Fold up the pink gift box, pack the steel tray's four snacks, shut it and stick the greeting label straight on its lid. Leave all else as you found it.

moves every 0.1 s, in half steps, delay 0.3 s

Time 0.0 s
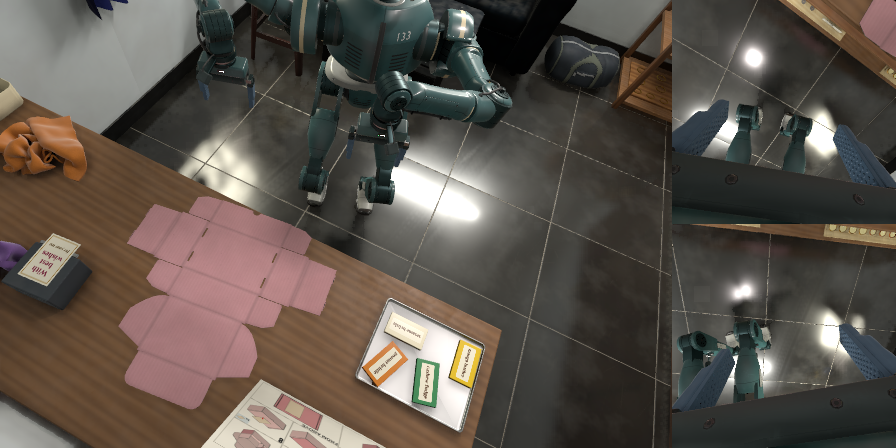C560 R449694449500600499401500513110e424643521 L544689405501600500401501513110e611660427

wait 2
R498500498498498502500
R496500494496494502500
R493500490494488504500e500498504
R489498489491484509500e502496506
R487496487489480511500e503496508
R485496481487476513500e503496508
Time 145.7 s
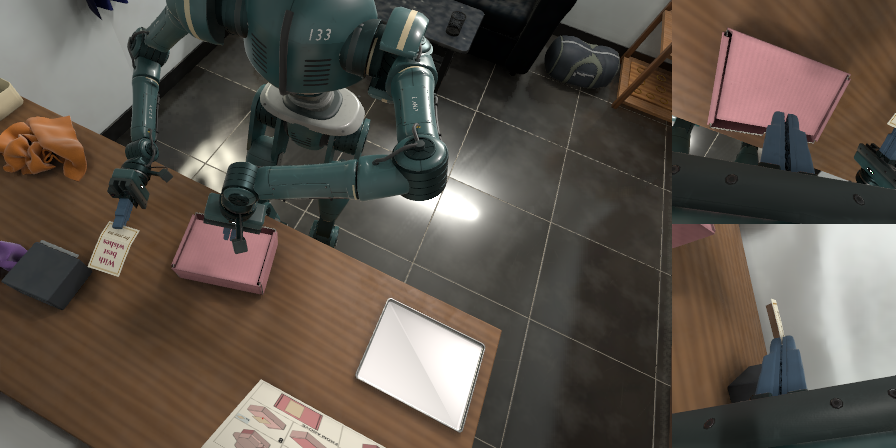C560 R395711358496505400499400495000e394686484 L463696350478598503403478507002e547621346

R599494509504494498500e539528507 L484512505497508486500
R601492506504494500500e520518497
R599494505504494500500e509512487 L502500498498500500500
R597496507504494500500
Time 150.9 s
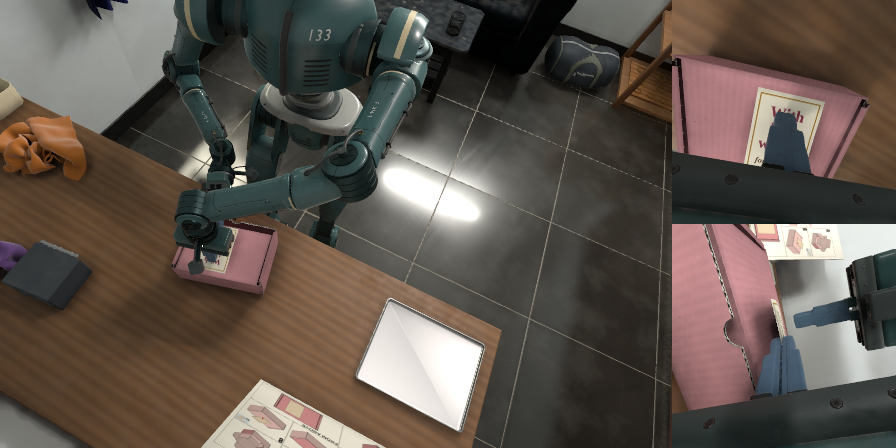C560 R450719365506514401497401486000e412698484 L451717345500600500402500519000e520634351

L500512500
hold
hold
R500500500500500500514
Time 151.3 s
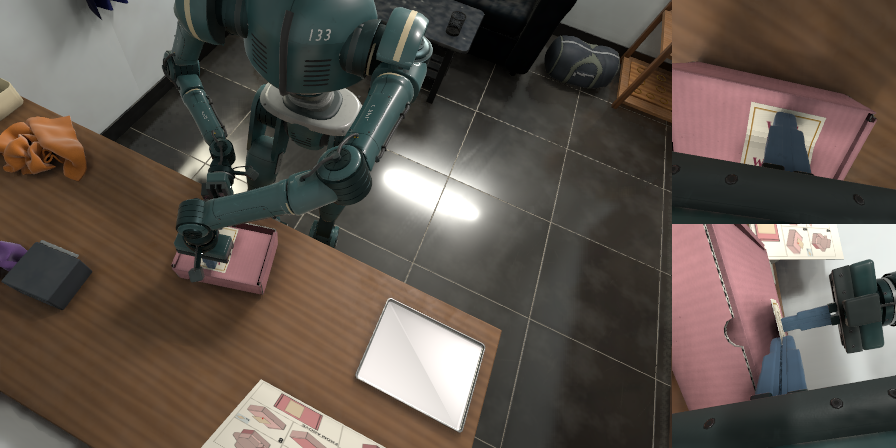C560 R450720365506514401497401486000e412698484 L450722344500600500402500519000e519638352

R500500500500500500512
hold
hold
R499498512
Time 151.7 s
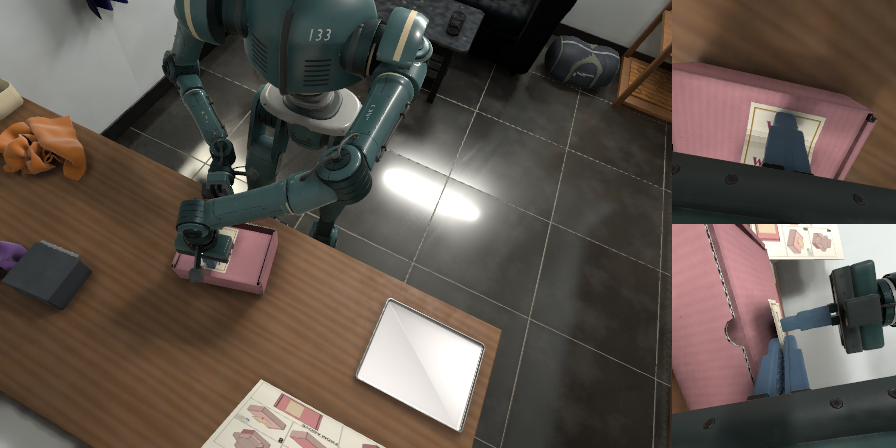C560 R450720365506514401498401486008e412698484 L450722344500600500402500519000e518638352

R498496532
R498500548 L500506496
R498504550
R499516540510500497495
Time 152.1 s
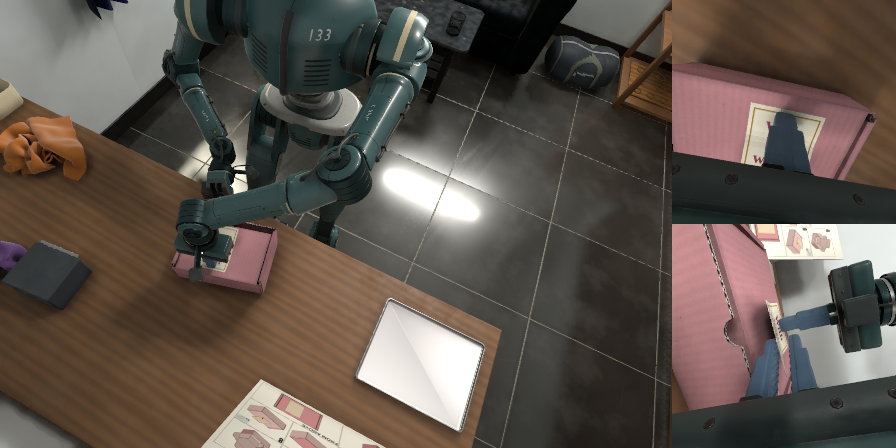C560 R450719366506514401498401486012e412698485 L450722345500600500402500519000e518638352

R500526530528500494500e468480506
R502534524537498491492e451480484
R505540520536498493500e456484475
R502528506526498496500e472492472
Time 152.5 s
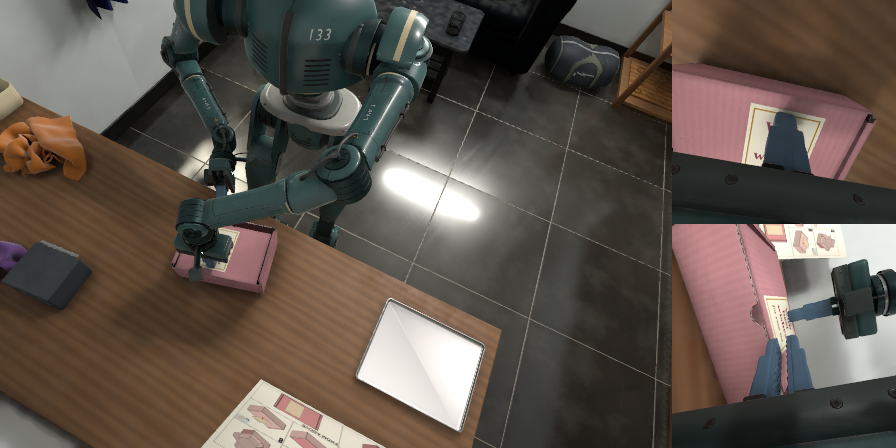C560 R450721377507520402496402480004e410694493 L450722345500600500402500519000e518638353

R499516490514498497500e486500475
R497508482e495506480
Re499504490
hold
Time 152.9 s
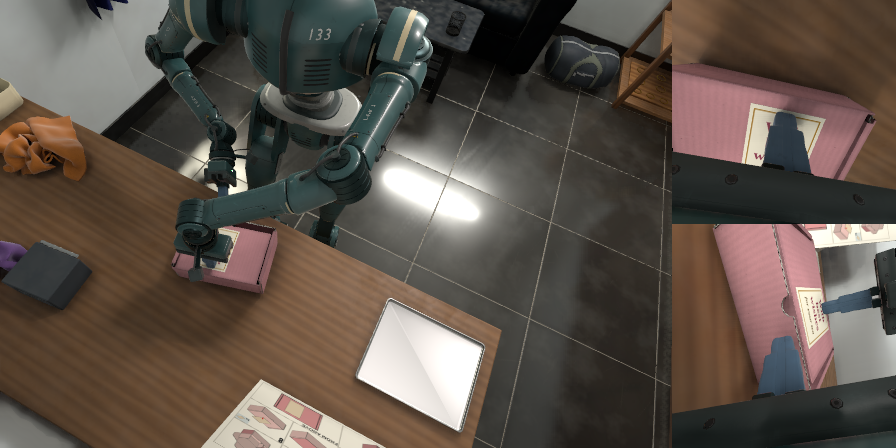C560 R450728379509540409492409459000e402690489 L450722344500600500402500519000e518638353

hold
L502508502
L502508504
L503510512
L506510522
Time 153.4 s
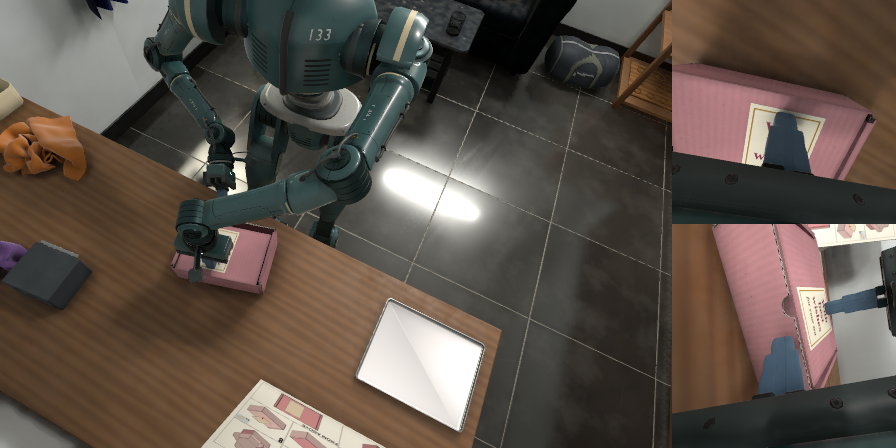C560 R450728378509541409492409458000e401691486 L450722344500600500402500519000e518638353

L507510534
L509510539
L509512543
L510512547
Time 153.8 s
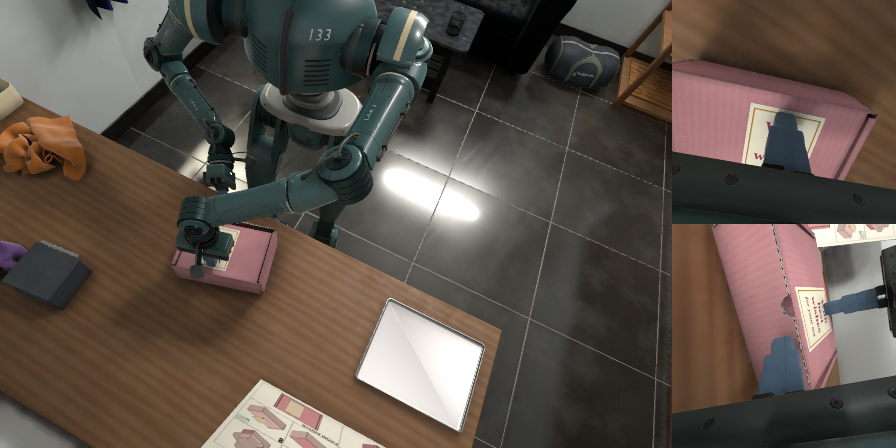C560 R450728378509541409492409458000e401691486 L450722346499600499402499519000e519637352

L510512551
L510512553
L510512553
L510512549
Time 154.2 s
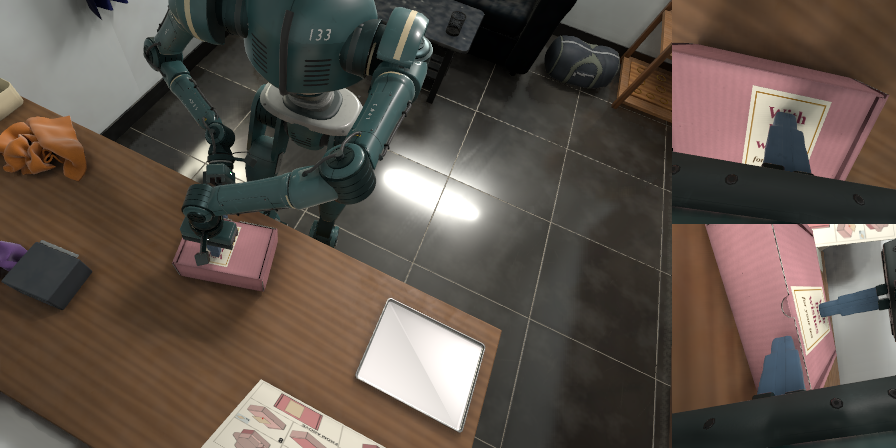C560 R450728378509541409492409458000e401691486 L451722353499600498402500519000e520636352

L510512547
L510512547
L509510543
L507510538
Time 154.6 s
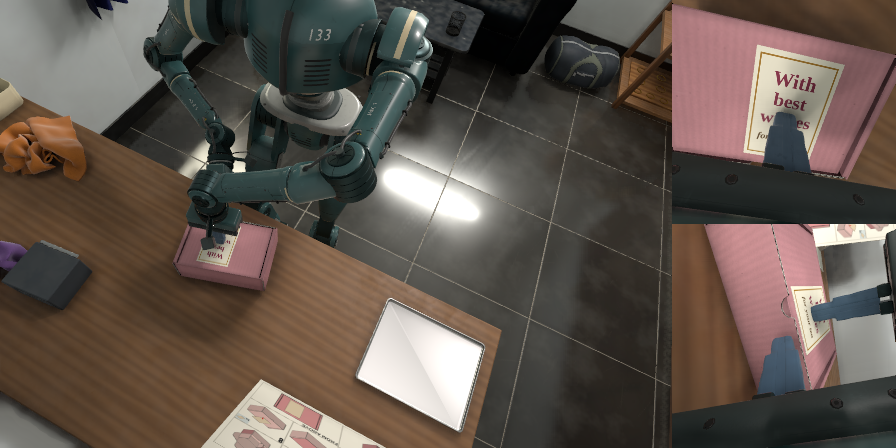C560 R450728378509541409492409458000e401691486 L453723361499600498402500519000e520635352

L506510532
L506510528
R502500496
hold
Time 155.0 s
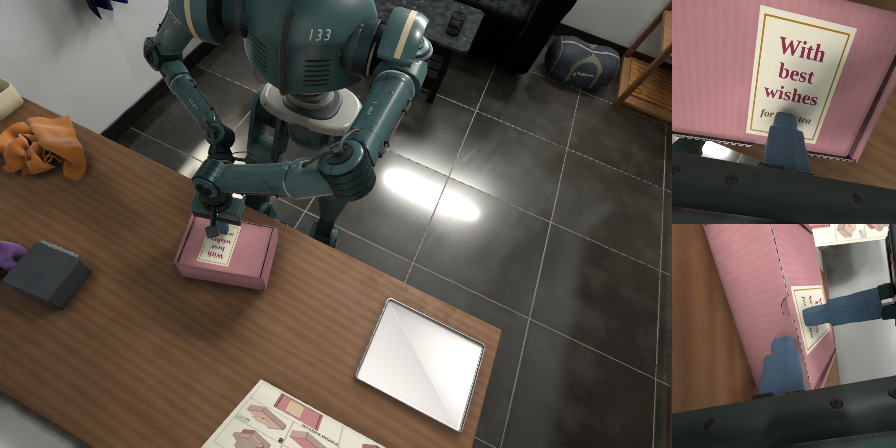C560 R450728378509541409492409458000e401691487 L454723368500600497402500519000e519634352

hold
hold
hold
hold
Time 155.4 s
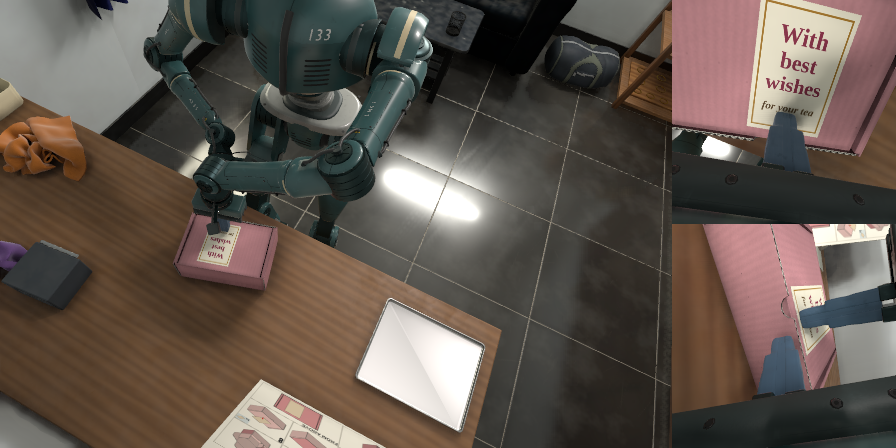C560 R450728378509541409492410458000e401691487 L454723370500600498402500519000e519634352

R500498506 L507486508
R495498516500500500514 L512464505504500500514e513472491
R474498522500500500508 L522452496502498500511e527462488
R449498522500500500514 L532458494502500500523e533466487
R433498517 L545466489
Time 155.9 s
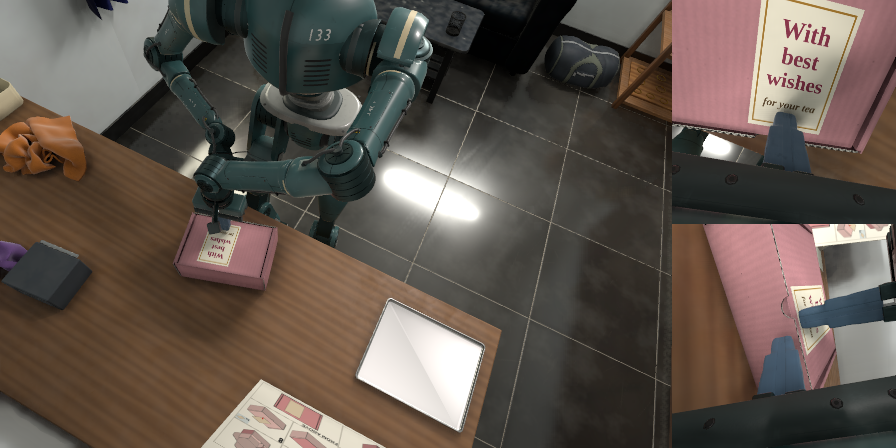C560 R449728379509541409492409458000e401690488 L455721371500600499402500519000e521631351

R425494514500500500514 L555470488500500500522
R430490509502500500500 L559472488
R438488503506500502515 L559476486502500498519
R447482494514500501500 L559476486
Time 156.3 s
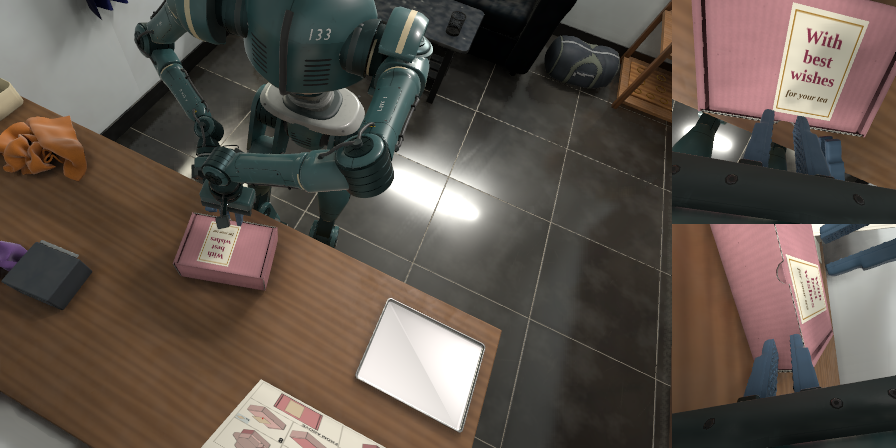C560 R439727383509541409492410458015e395683492 L462713369500600500402500519025e527626349

R455476485520500502520 L559476488500500500519
R461472483522498502500 L559476486
R465472483522498502519 L559478486500500498520
R466472480522500502500 L559478488
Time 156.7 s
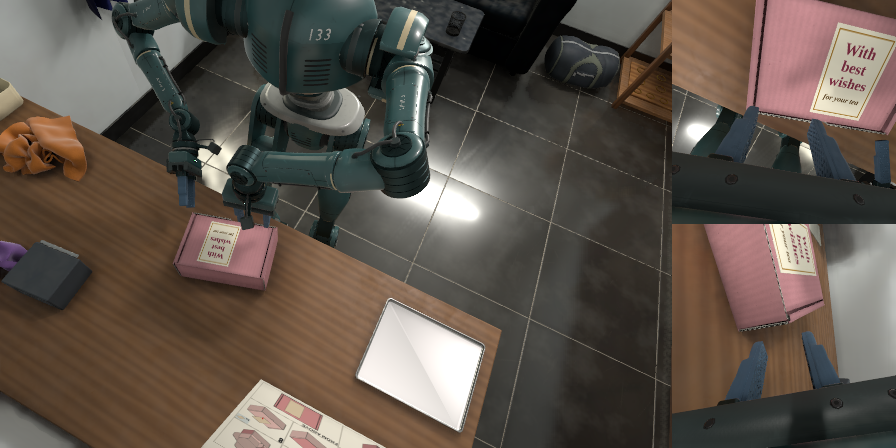C560 R425724383509546412492412453039e384671491 L475707366500600501402500519053e541620346

R466470480522500502520 L559476488500500500520
R466470480522500502500 L559476486
R466470480522500502520 L559476486500500498519e565478515
R466470480522500502500 L559476488
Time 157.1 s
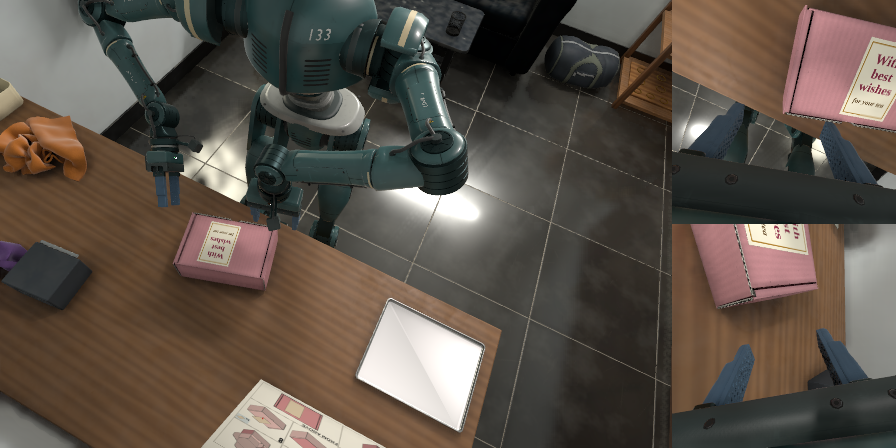C560 R417717379508560420494421440067e373659481 L489701363500600500402500519082e555616346

R466468480520500502519 L555478488
R466468480520498502500 L535488491
R469470482520498500500 L512496497
R479482490512500499500
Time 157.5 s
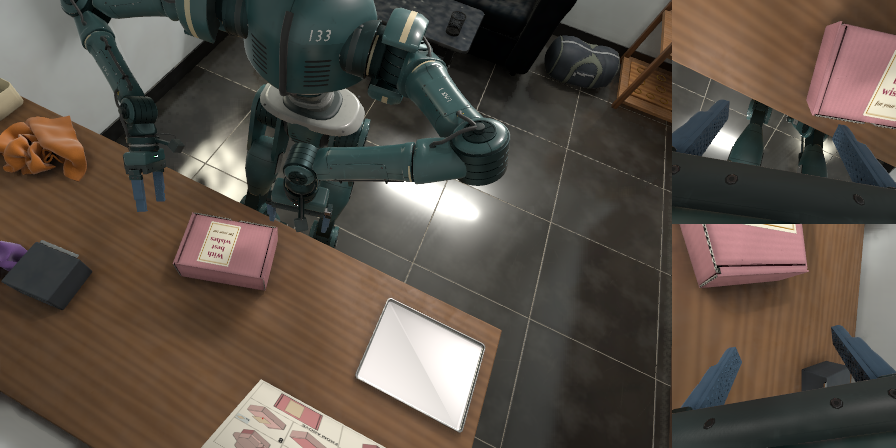C560 R409710374506573431495432427095e370652475 L502696361500600500402500519110e571613350

R494496496504500500500 L498500500
hold
hold
hold
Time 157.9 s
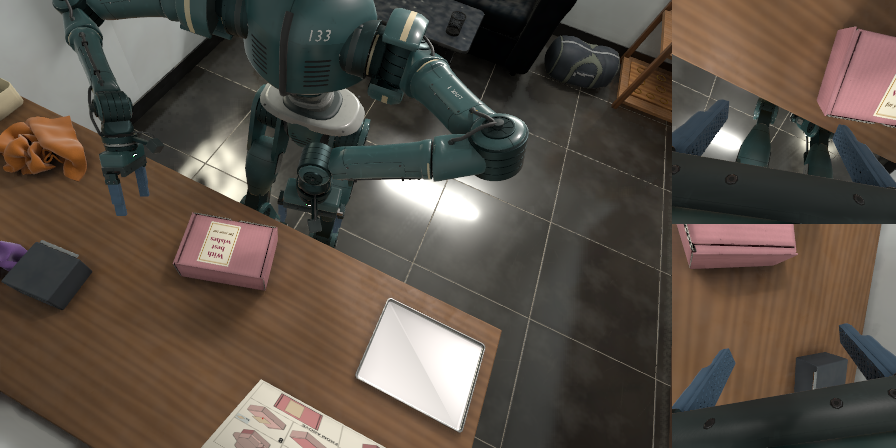C560 R402704371506581441496441419110e368650470 L506694360500600500402500519110e576612351

hold
hold
hold
hold
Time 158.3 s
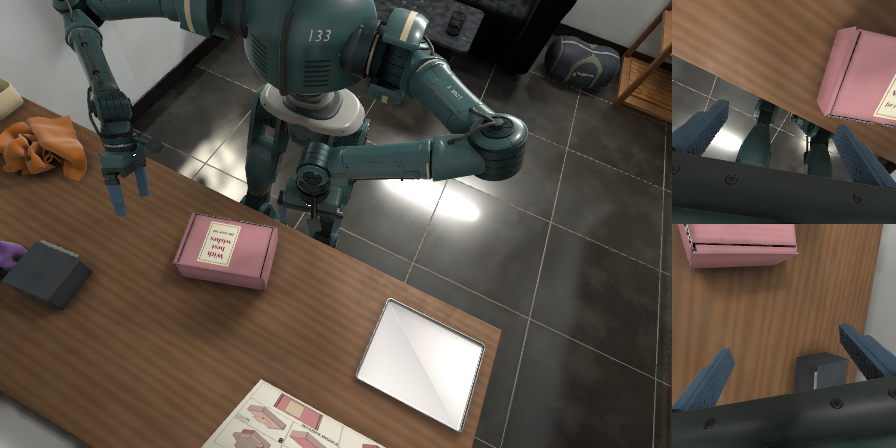C560 R402704371506581442496442419110e369650470 L506694360500600500402500519110e576612351

hold
hold
hold
hold
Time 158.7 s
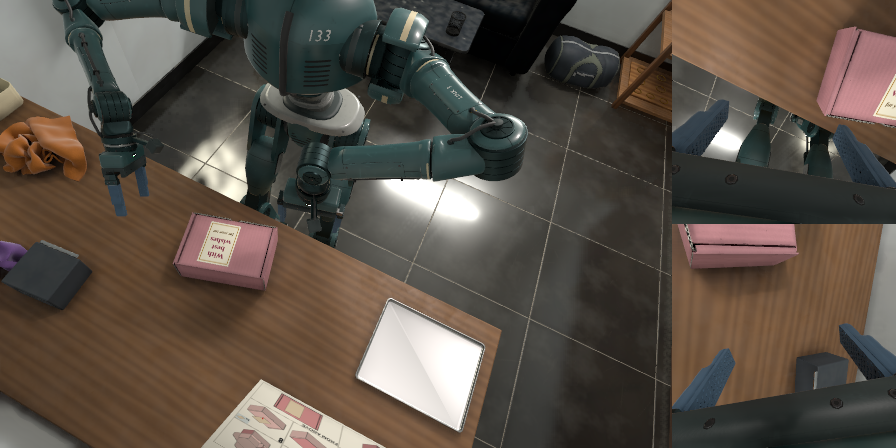C560 R403704371506581442496442419110e369650470 L506694360500600500402500519110e576612351

done
